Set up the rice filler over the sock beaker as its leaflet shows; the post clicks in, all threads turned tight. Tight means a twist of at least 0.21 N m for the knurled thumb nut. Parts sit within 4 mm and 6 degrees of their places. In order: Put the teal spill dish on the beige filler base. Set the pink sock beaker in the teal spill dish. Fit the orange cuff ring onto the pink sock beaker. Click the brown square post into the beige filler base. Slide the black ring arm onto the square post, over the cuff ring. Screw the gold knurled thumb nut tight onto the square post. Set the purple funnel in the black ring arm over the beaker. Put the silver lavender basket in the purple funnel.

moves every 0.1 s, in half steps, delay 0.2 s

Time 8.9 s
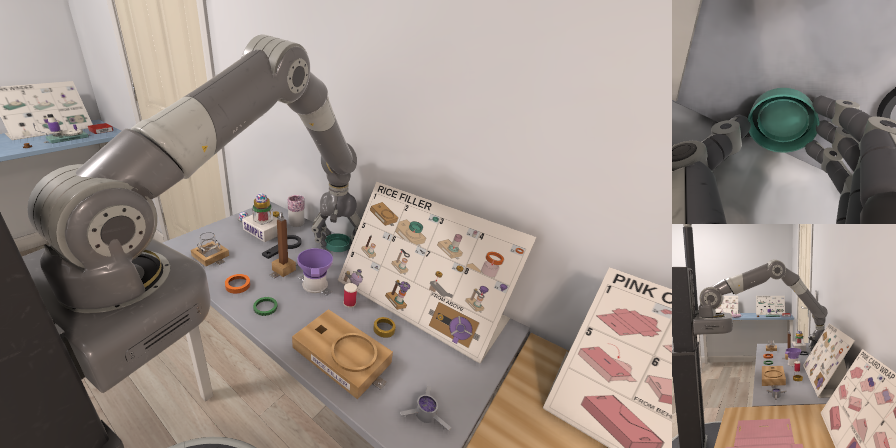C530 R505661505502599510402500521078t500448676i530541677m500549678r470540678e472526432

R489396485
R481390472500502500500
R476394458
R469402443499504502500
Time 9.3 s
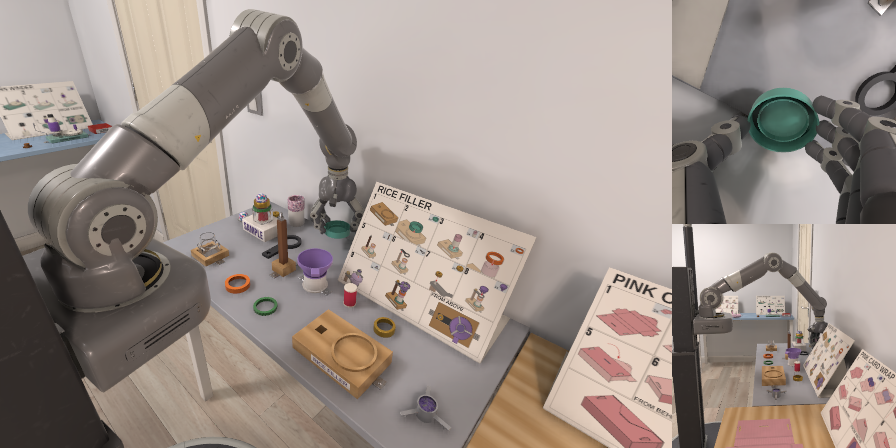C530 R504645504502599511402500521078t500448676i530541677m500549678r470540678e468514427

R464414430499504502500
R460430415499504502500
R464446403497506500500
R468462393497508500500
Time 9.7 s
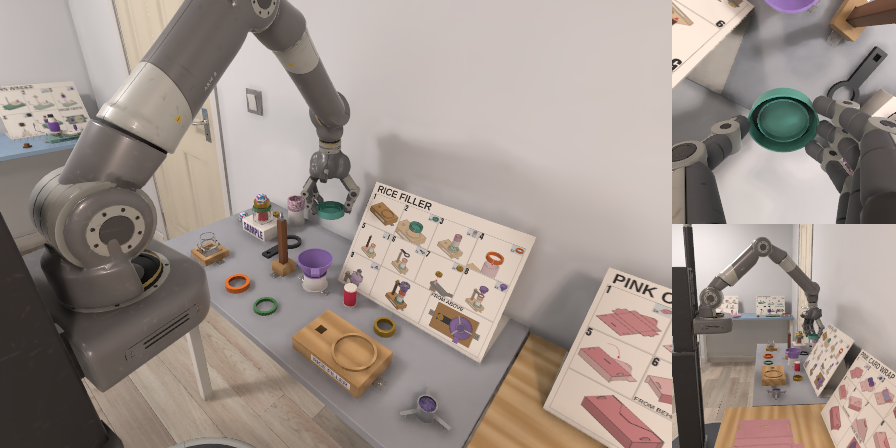C530 R497623492503599511403500523078t500448676i530541677m500549678r470539678e460495413

R472474389499508502500
R480488384499506502500
R487498380498506503500
R495506380498508503500
